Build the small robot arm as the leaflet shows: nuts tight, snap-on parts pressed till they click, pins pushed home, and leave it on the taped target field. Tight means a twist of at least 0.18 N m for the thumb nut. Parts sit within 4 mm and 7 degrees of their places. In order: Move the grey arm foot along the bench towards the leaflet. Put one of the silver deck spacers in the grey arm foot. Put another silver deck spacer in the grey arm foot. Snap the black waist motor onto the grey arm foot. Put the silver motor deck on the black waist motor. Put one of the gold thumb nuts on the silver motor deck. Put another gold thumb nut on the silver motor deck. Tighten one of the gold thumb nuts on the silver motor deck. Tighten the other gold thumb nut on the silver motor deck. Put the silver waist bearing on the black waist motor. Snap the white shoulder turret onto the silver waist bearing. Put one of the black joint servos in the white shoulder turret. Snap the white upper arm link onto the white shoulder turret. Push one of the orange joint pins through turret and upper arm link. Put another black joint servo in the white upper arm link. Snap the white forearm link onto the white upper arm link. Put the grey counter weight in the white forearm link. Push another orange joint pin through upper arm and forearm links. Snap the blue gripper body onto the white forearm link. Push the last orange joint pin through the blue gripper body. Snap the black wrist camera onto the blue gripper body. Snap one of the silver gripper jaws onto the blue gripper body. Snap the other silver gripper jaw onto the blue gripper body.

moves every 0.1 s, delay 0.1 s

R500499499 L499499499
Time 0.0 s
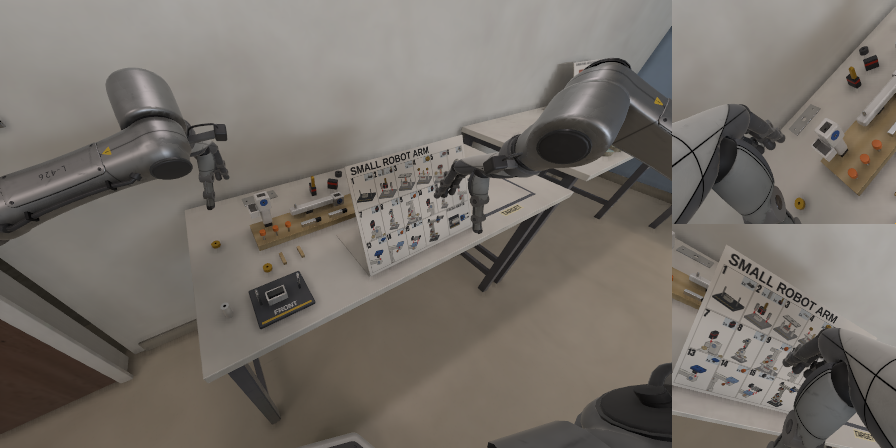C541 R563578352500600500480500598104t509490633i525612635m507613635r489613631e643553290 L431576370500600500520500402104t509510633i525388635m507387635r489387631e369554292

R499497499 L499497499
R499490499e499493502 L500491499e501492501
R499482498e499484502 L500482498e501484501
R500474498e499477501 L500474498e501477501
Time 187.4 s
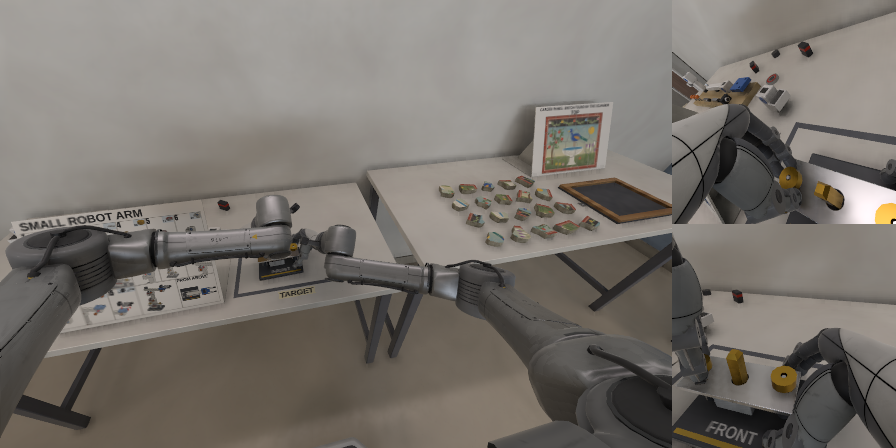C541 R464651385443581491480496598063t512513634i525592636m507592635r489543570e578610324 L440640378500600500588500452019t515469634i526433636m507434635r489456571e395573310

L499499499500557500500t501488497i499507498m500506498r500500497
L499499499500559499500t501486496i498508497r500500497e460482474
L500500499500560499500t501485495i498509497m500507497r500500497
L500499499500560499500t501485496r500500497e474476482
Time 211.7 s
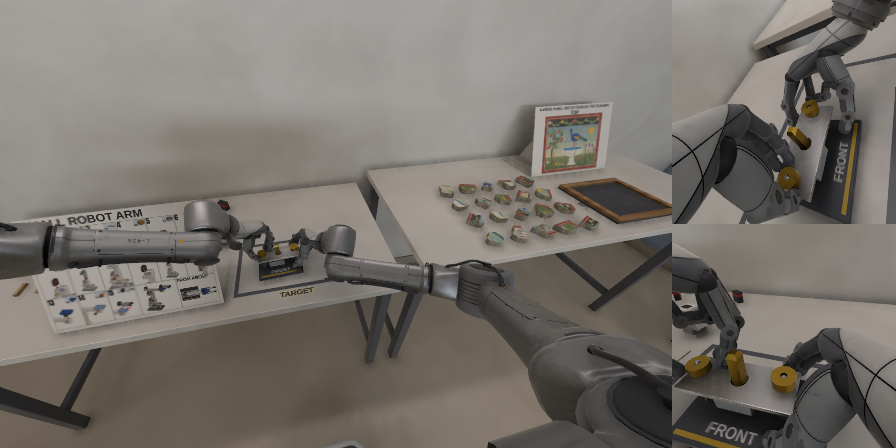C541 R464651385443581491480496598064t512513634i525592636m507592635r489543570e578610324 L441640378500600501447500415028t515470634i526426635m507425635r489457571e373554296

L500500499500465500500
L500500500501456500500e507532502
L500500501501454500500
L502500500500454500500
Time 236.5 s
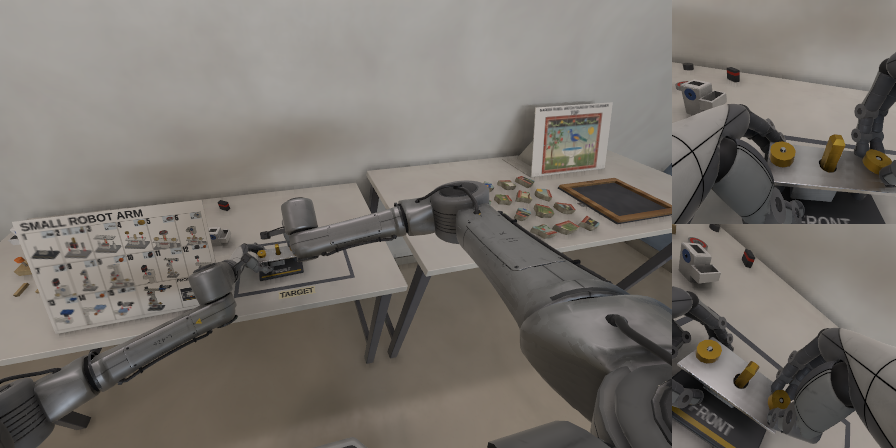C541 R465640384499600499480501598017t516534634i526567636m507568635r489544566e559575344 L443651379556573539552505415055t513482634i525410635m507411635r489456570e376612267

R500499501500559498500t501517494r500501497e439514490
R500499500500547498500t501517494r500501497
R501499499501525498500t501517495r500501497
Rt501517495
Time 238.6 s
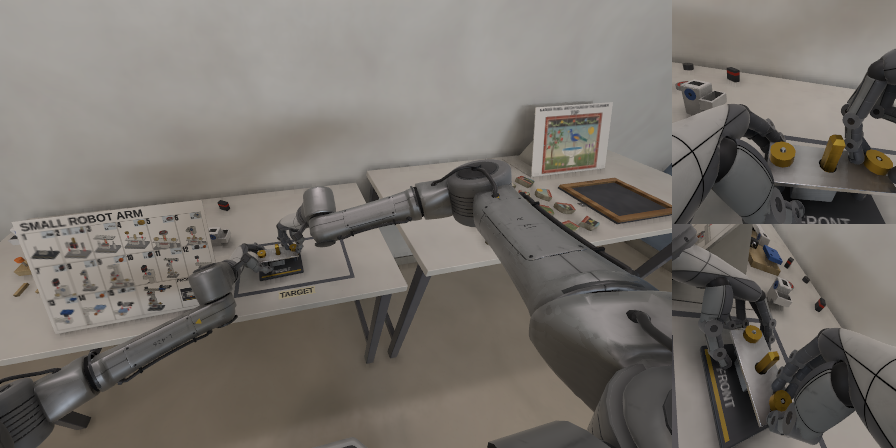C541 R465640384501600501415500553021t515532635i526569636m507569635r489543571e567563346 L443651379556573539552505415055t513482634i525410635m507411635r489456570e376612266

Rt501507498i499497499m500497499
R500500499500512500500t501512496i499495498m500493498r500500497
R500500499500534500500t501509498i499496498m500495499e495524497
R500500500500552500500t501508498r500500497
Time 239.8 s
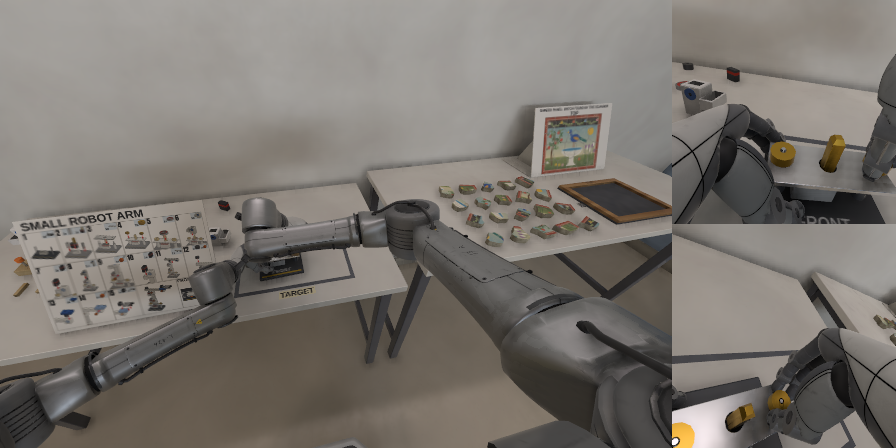C541 R465640384499600500557501582018t516533634i526567636m507568635r489544563e538581341 L443651379556573539552505415055t513482634i525410635m507412635r489456570e376612267

Rt500499500i500501500m500501500
R501500500500487500500m500501500
R501500500500466500500t500499500i500502500m500502500
R501500500500449500500t500497500i500503500m500504500e548487510
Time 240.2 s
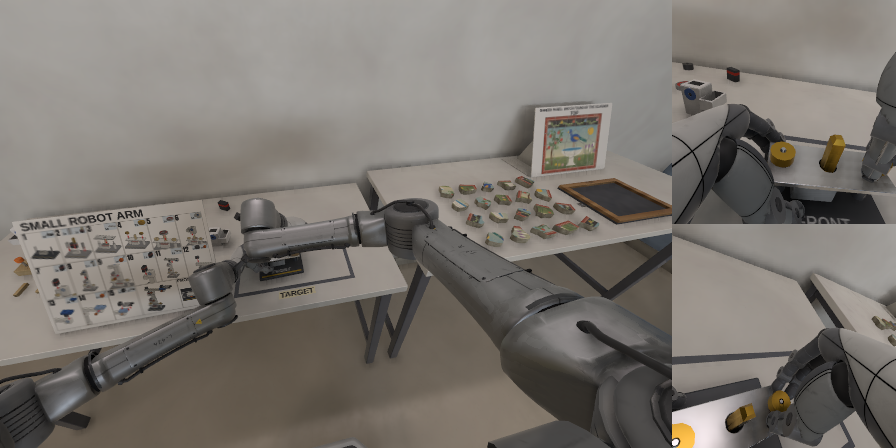C541 R465640384500600500549500587022t515531634i526569636m507569635r489543565e538581341 L443651379556573539552505415055t513482634i525410635m507412635r489456570e376612267

R502499500500442500500
R501499499500441501500m500502500e552482506
R501500499500441501500i500502500r500500503
R501499499499440501500t501505500i500495500m500497500r500500506e537475503
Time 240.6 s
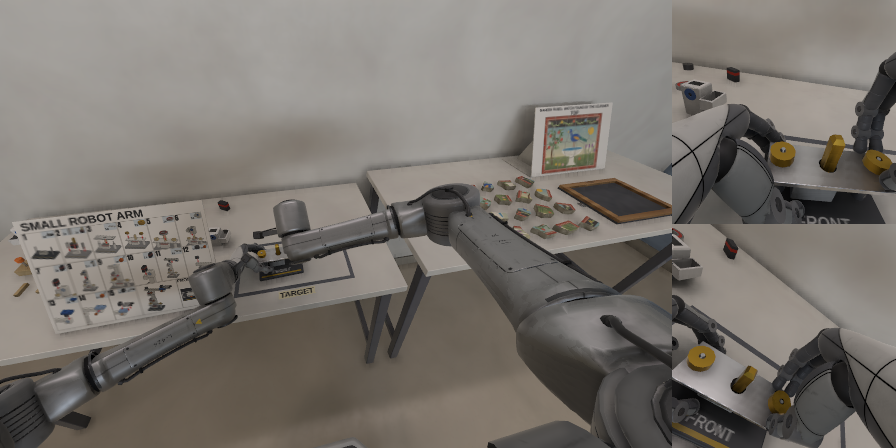C541 R465640384501600500471500596028t515528634i526572636m507573635r489543565e557575344 L443651379556573539552505415055t513482634i525410635m507411635r489456570e376612267

R502500499499440501500t501506500i500494500m500495500
R501498501499453502500i500493500
R500498501500476503500t501504500m499500500
Rt500504499i499496499m500499499e500492501
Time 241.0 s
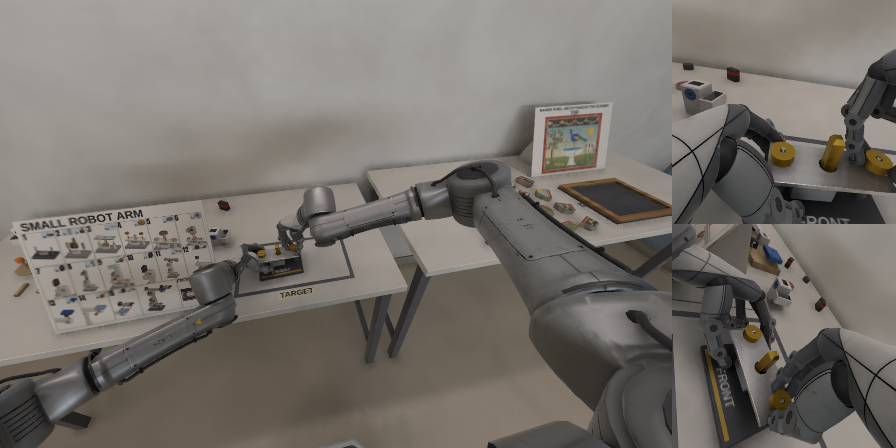C541 R465641384501600500415501553020t515532635i526567636m507569635r489543571e567564346 L443651379556574539552505415055t513482634i525410635m507411635r489456570e376612266

R501499500499499501500t501512497i499495498m500496499r500501498
R501499500499512500500t502516495i498492497m500493498r500500497
R500499500499534500500t501513496i499494498m500495498r500500497
R500499500500552500500t501513496i498493498m499495498r500500497
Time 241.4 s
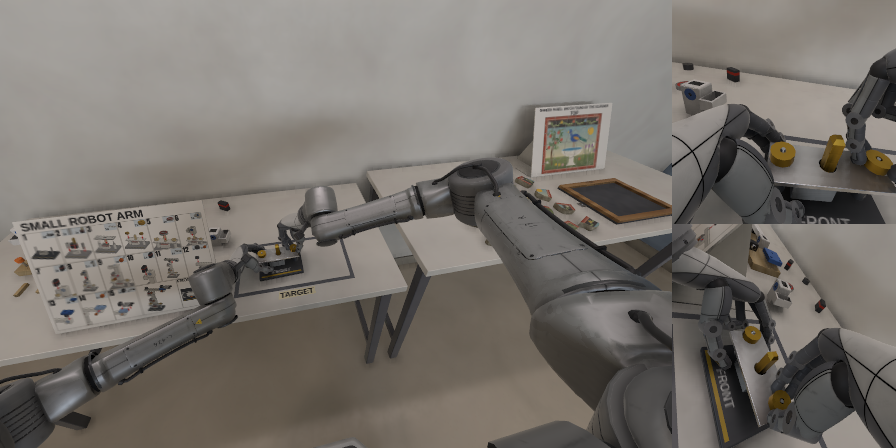C541 R465641384500600499421500561018t516534634i526567636m507569635r489544569e567562346 L443651379556573539552505415055t513482634i525410635m507411635r489456570e376612267

R500499500501558500500t501514495i498492497m499494497r500500497e471529497
R500499500501560500500t501516495i498491497m500493498r500500497
R500499501501559499500t501516495r500501497e450519496
R500498500500560499500t501517495m500495498r500501497
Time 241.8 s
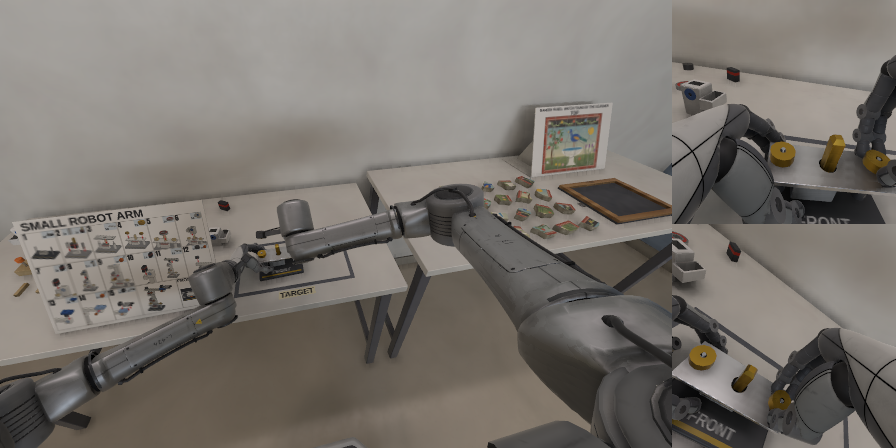C541 R465641384498600499490500600017t516534634i526567636m507568635r489544565e559575344 L443651379556573539552505415055t513482634i525410635m507411635r489456570e376612267

R500498500500559498500t501517495r500501497e440514490
R501499499500546498500t501509498i499496499m500497499r500500499
R501499499501524498500t500500499i500501500m501500500r500499502
Rt500499500
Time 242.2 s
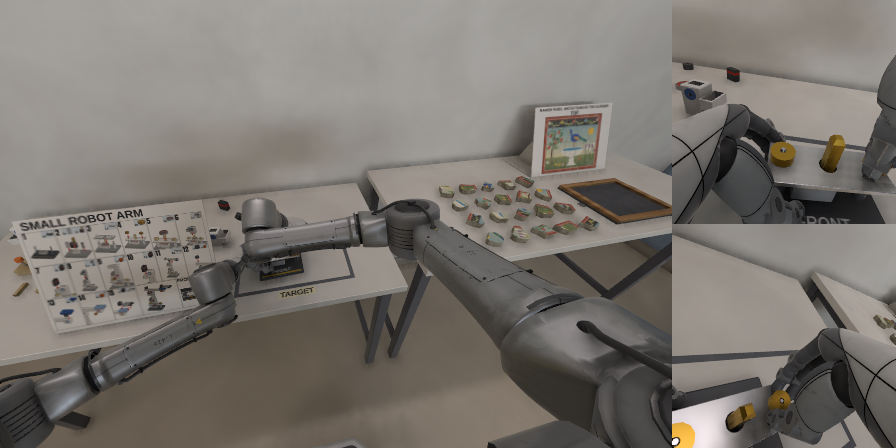C541 R465640384499600500558501582018t516533634i526567636m507568635r489545562e539581341 L443651379556573539552505415055t513482634i525410635m507412635r489456570e376612267

R501499500500500499500t500499500m500501500
R501499500500487500500i500501500
R500499500500466500500t500499500m500502500e531488509
R501500500500449500500t499497500i500504500m500504500
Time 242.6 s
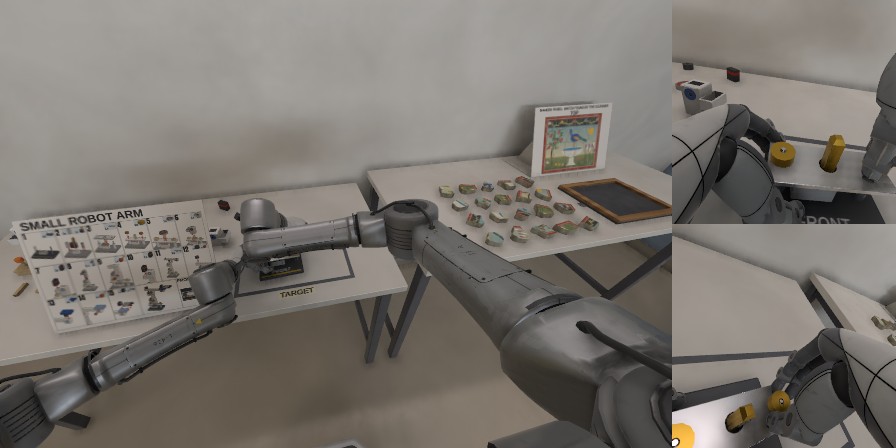C541 R465640384500600500549500587022t515531634i526569636m507569635r489544565e538581341 L443651379556573539552505415055t513482634i525410635m507412635r489456570e376612267

R502499500500442500500t499496500m500504500
R502500499499441500500t500498500m500502500e551482506
R501500499499441501500i500502500r500500503
R501500499499440501500t501506500i500495500m500497500r500500507e537476503
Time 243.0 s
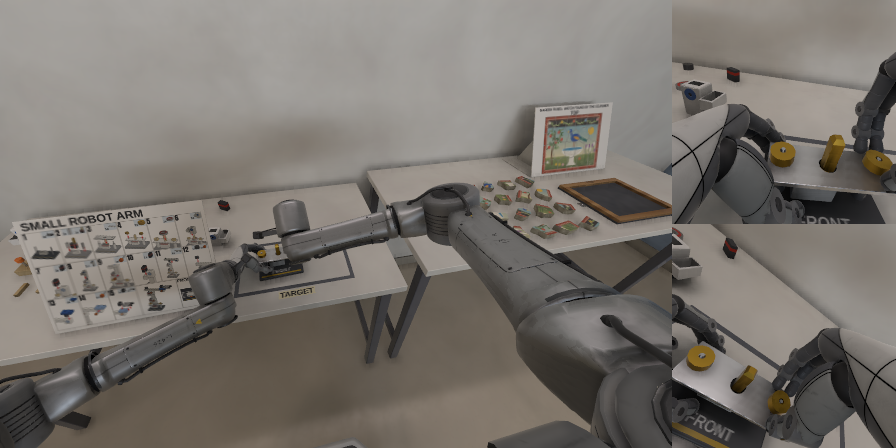C541 R465640384502600500472500596029t515528634i526572636m507573635r489544565e556574344 L443651379556573539552505415055t513482634i525410635m507411635r489456570e376612267

R501500499499440502500i500494500m500496500
R501498501499453502500t501506500i499494500m500496500
R501498501499476503500t500502500i499498500m500495500
Rt500504499i499497499m500499500
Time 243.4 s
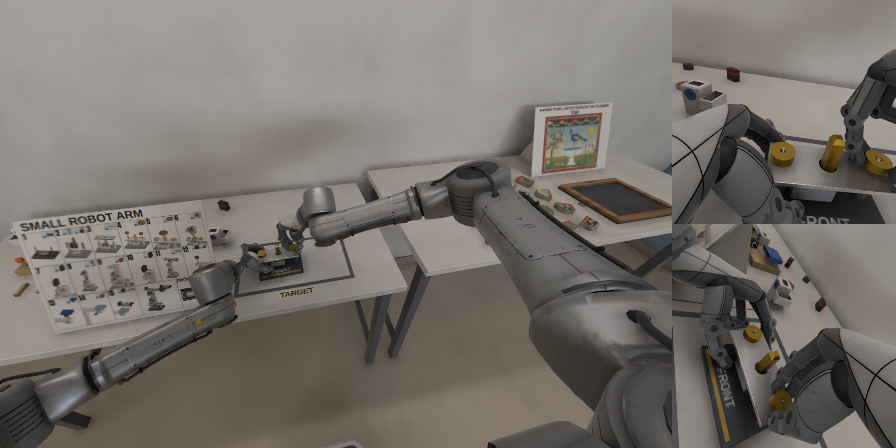C541 R465640384501600500415501553021t515532635i526568636m507569635r489544571e567563346 L443651379556573539552505415055t513482634i525410635m507411635r489456570e376612267

R501499500500499501500t501511497i499493498m499497499r500500497
R500500500500512500500t501513496m499496498
R500500500500534500500t501512497i499493498r500500497e495524497
R500499500500552500500t501514496i499491497m500495498r500500497
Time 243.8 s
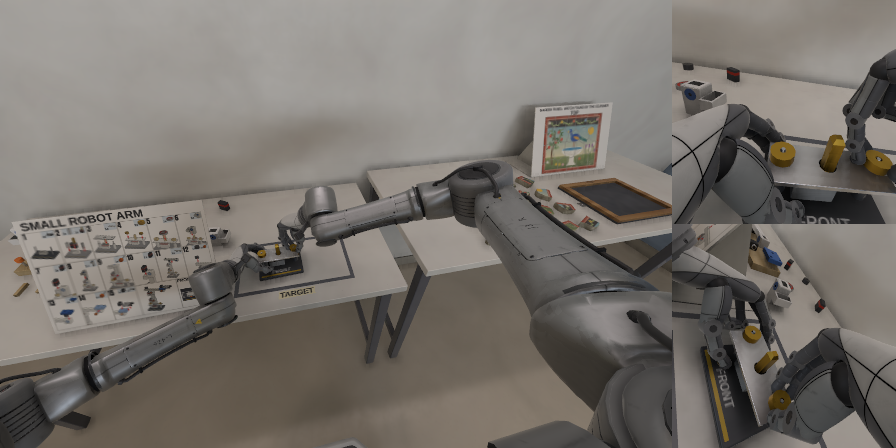C541 R465640384500600500421500561018t516533634i526567636m506568635r489544569e568563346 L443651379556573539552505415055t513482634i525410635m507411635r489456570e376612267

R500499500500559500500t501515496i498490497m500494498r500500497e471528497
R500499500500560500500t501517495i498489497r500500497
R500499500501559499500t501517495m500493498r500500497e450519496
R500499500501560499500t501518495r500501497
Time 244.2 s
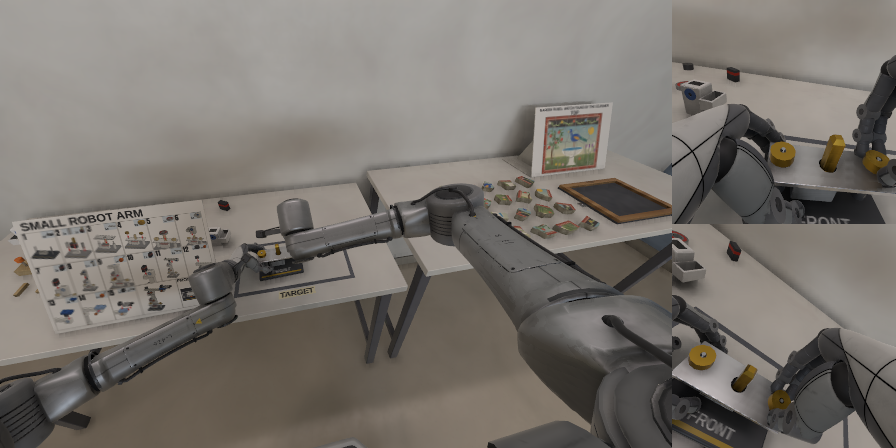C541 R465640384499600499490501599017t516534634i526567636m506567635r489544565e559575344 L443651379556573539552505415055t513482634i525410635m507411635r489456570e376612267

R500499500501559499500t501518494r500501497e440515490
R501499499500547498500t501518494m500495497r500501497
R501499499500525498500t501518494r500501498
Rt501518494
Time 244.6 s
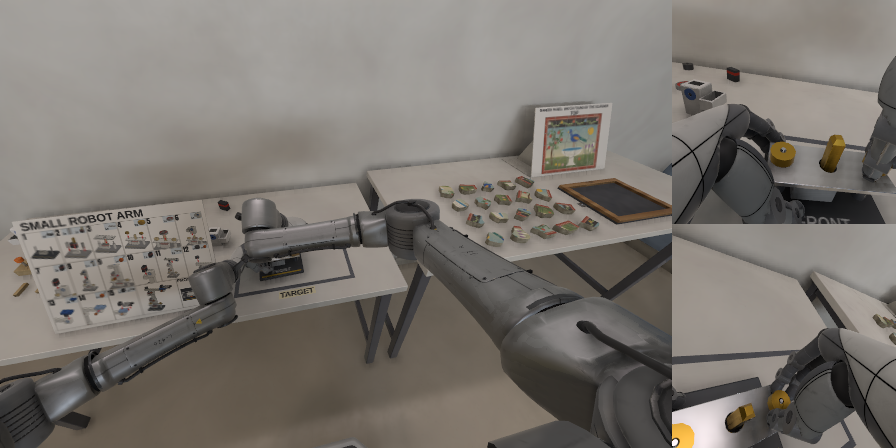C541 R465640384499600500558501581017t516534634i527566636m507567635r489545561e539581341 L443651379556573539552505415055t513482634i525410635m507412635r489456570e376612267

Rt501515496i498491497m500495499r500502499
Rt501517495i498490496m500495498
Rt500508498i499495499m500497499r500500499
R501499500500499500500t500501500i500500501m500500499r500499501
Rt500499500i500501500
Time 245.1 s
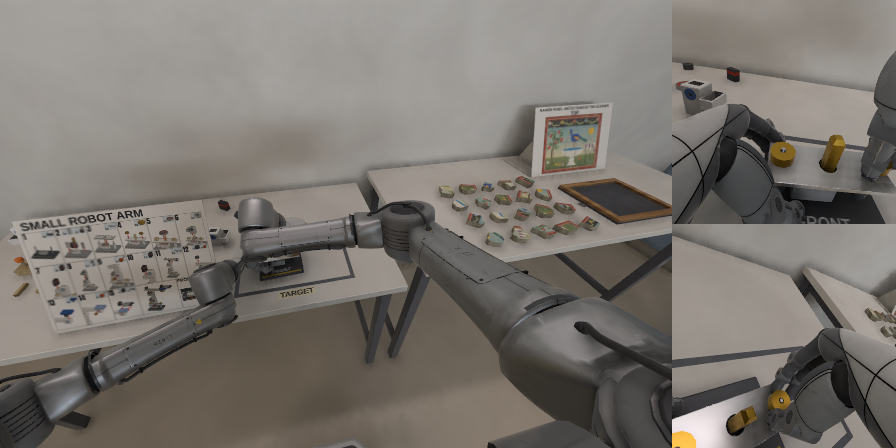C541 R465640384500600500560500580018t516533634i527567636m507568635r489546560e536582340 L443651379556573539552505415055t513482634i525410635m507412635r489456570e376612267

R501499500500499500500m500501500
R501500500500487500500t500500499i500501499m500501500
R501500500500466500500t500500499m500502500e533491508
R501500500500449500500t499496500i499505500m500505500
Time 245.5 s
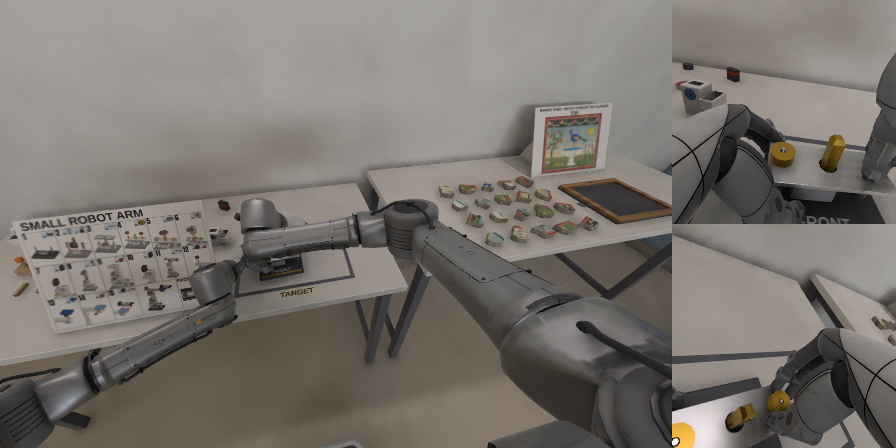C541 R465640384500600500549500587021t515532634i527568636m507569635r489546561e538581341 L443651379556573539552505415055t513482634i525410635m507412635r489456570e376612267

R502499500500442500500t499495500i499506500m500506500r500498505e553482509
R501499500500441501500i499504500m500504501r500498507
R501499499499441501500t500499500m500501501r500498507e547479504
R501500499499440501500t501506500i500493499m500497500r500500506
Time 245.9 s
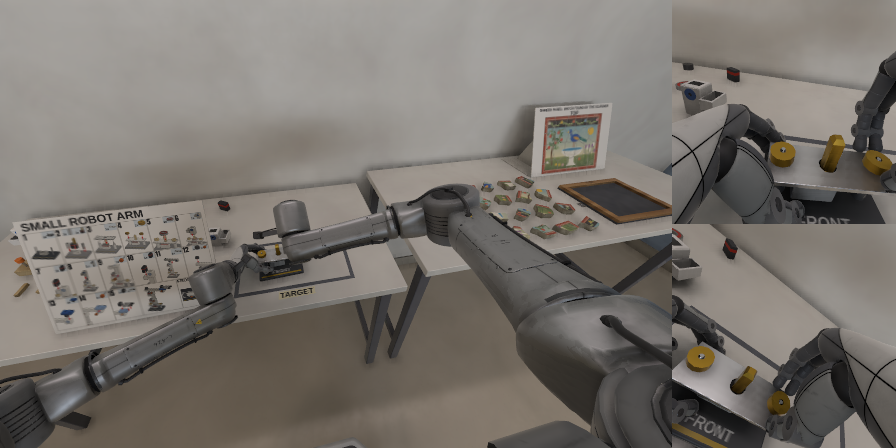C541 R465641384501600500472500596031t515527634i526574636m507575635r489544567e557575344 L443651379556573539552505415055t513482634i525410635m507411635r489456570e376612266

R501500499499440501500t501506500m500495500r500500504e524467504
R501498500499453502500t501505500i500494500m500495500r500500502
R501497501500476503500t501504500i500498500m500495500
Rt500499500i499501500m500495500
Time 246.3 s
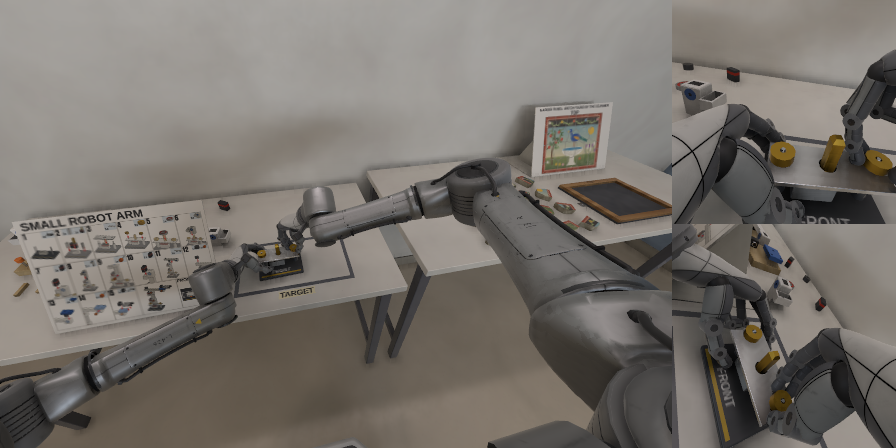C541 R465640384501600500415501553021t515532634i526568636m507570636r489543571e567563346 L443651379556573539552505415055t513482634i525410635m507411635r489456570e376612267

R500500500499499501500m500498500
R500500500499512500500t501507498i499495499m500497499r500500499
R500501499499534500500t501514496i499492498m500495497r500500497
R500501499500552500500t501515496i499492498e485533496
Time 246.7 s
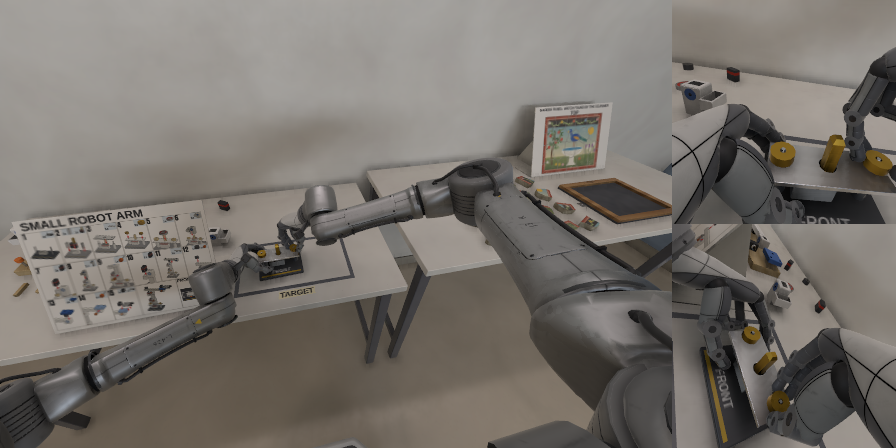C541 R465640384500600500420500561020t516532634i525568635m507568636r489543571e567563346 L443651379556573539552505415055t513482634i525410635m507411635r489456570e376612267

R500500500501559500500t501514496i499492498m499493497r500500497
R500499500501560500500t501515495i499491497r500500497
R500500500501560500500t501516495r500500497e451519496
R500500500500560499500t501517495r500500497
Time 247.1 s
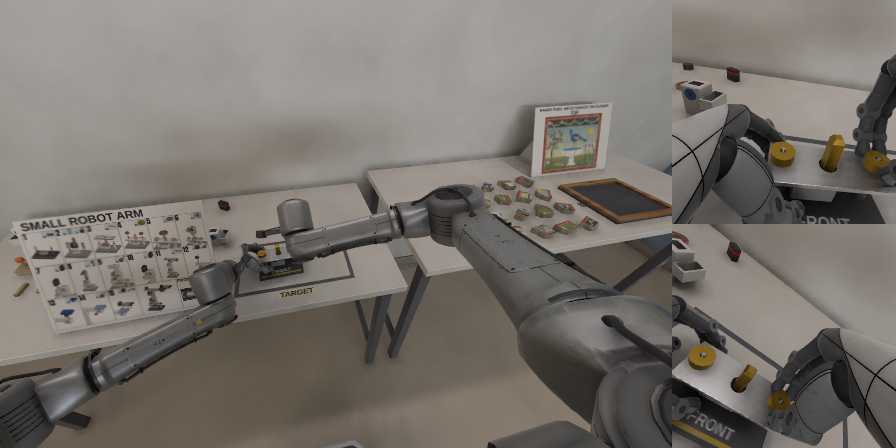C541 R465640384499600499490501599017t516534634i526566635m506567635r489544567e559575344 L443651379556573539552505415055t513482634i525410635m507411635r489456570e376612267

R500499500500559498500t501517496r500501497
R500499499500547498500t501509498i499496499m500497499r500500499
R500499499501524498500t500500499i500501500m500501500r500500502
R501500500t500499500
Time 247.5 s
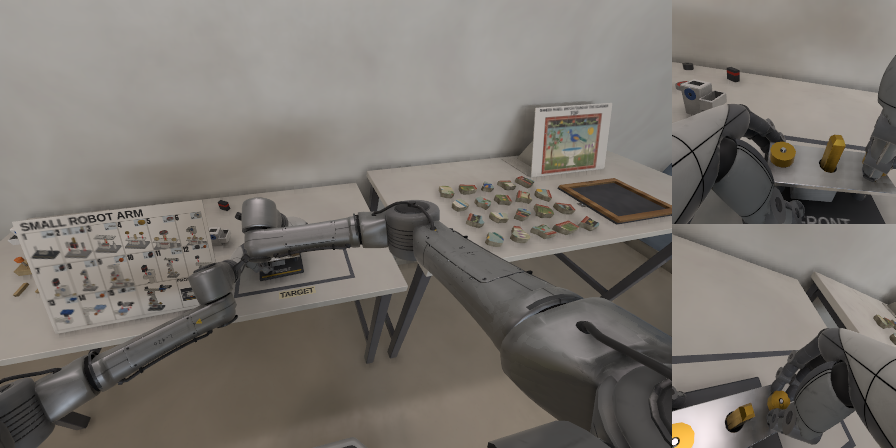C541 R465640384499600499558501582017t516533634i526567635m506567635r489544564e539582341 L443651379556573539552505415055t513482634i525410635m507412635r489456570e376612267

hold
R501500500500487500500t500499500i500501500m500501500e511494504
R500499500500466500500
R501499500500449500500t500497499i500503500m500504500e548484511
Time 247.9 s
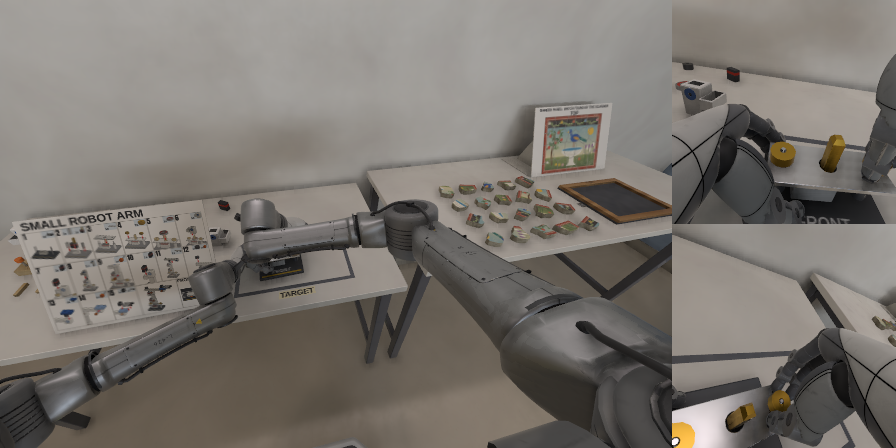C541 R465641384500600500549500587021t515531634i527568635m506569635r489544566e538582341 L443651379556573539552505415055t513482634i525410635m507412635r489456570e376612267

R502500500500442500500
R502499500500441501500m500502500e553483506
R501499499499441501500i500503500m500501500r500500502
R501499499499441501500t500502501i499496500m501497500r500500505e537475503
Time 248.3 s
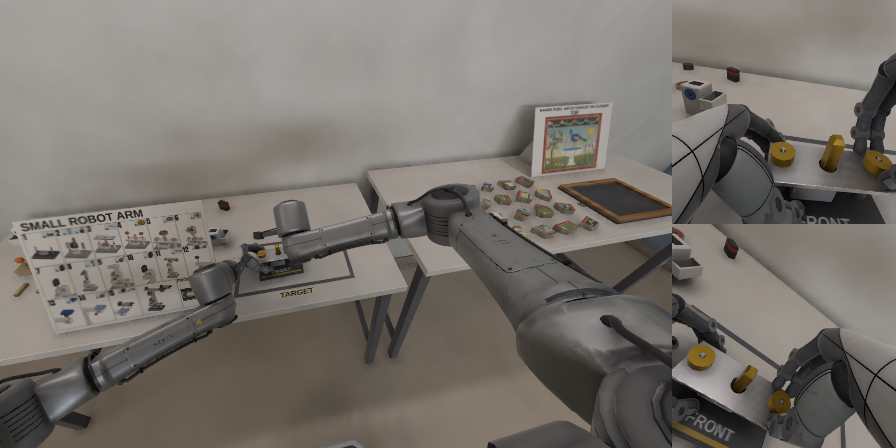C541 R465640385501600500471500596027t515529633i527571635m506572635r489544566e557575344 L443651379556573539552505415055t513482634i525410635m507411635r489456570e376612267

R501500499499440501500t500503501m501496500
R501498500499453502500
R501498501499476503500t501504500i499500500m500501500
Rt501504500
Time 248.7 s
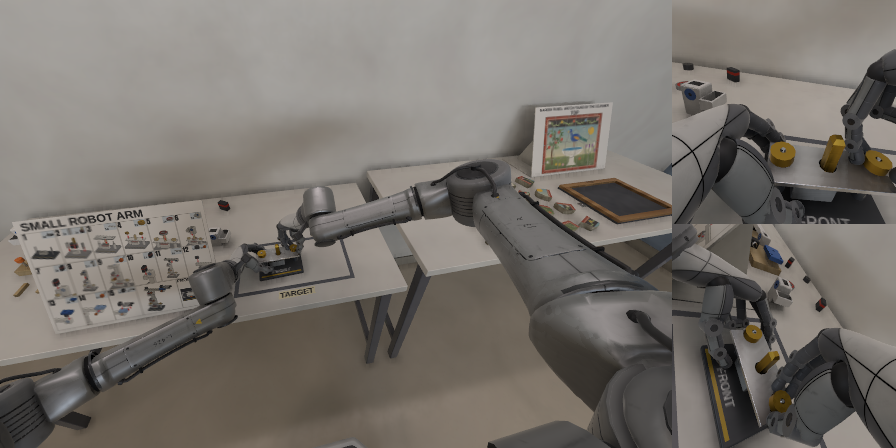C541 R465641384501600500415501553022t515531634i526568636m507569635r489544571e567563346 L443651379556573539552505415055t513482634i525410635m507411635r489456570e376612266

Rt500503499i500498499m500499499
R500500499500512500500t500508498i500493499m500495499r500500498
R500500499500534500500t501514496i499490498m500492498r500500497e495524497
R500500499500552500500t501516495i498490497m499492497r500500497
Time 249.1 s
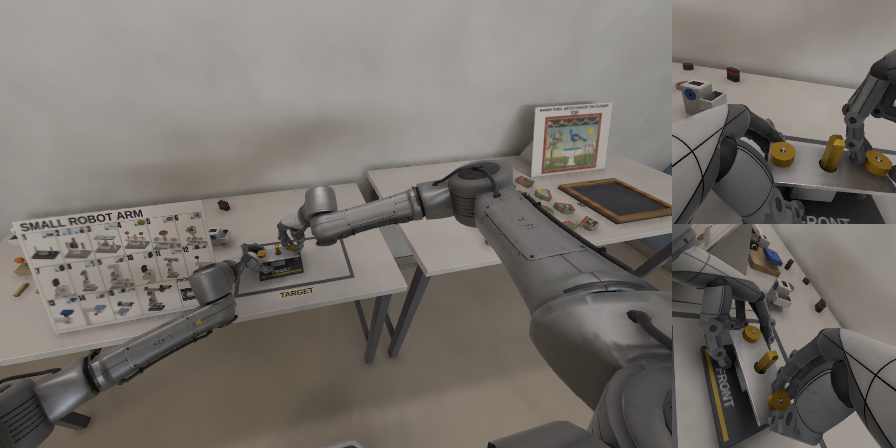C541 R465640384500600500421500561019t516533634i526568636m507569635r489544570e568563346 L443651379556573539552505415055t513482634i525410635m507411635r489456570e376612267

R500500500500559500500t501516495i498489496m499491497r500500497e471529497
R499499500501560500500t501516495r500500497
R499499500501559499500t501515496m500493498r500500497e450519496
R500499500501559499500t501516495i498490497r500500497
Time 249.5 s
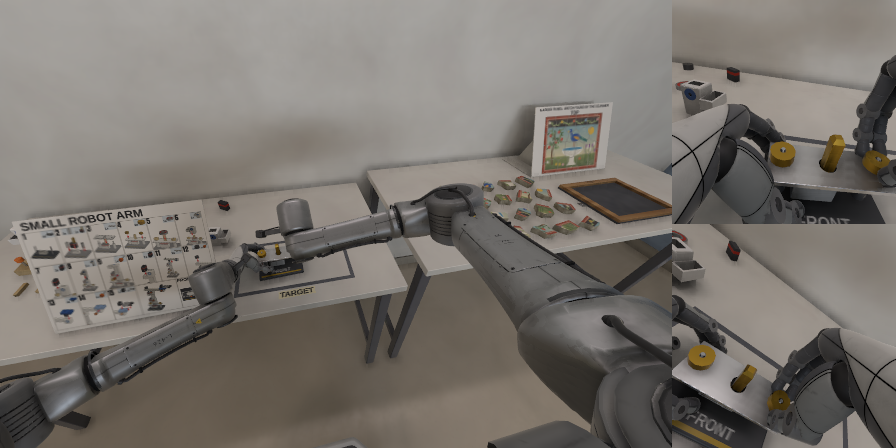C541 R465640384499600499490501600018t516533634i526567635m506567635r489544566e558575344 L443651379556573539552505415055t513482634i525410635m507411635r489456570e376612267

R500499500500559499500t501517495r500501497e442516489
R500499499500547499500t500509498i499495499m500497499r500500499
R500499499501524498500t500501500i500501500m499500500r500500502
Rt500499500m500501500
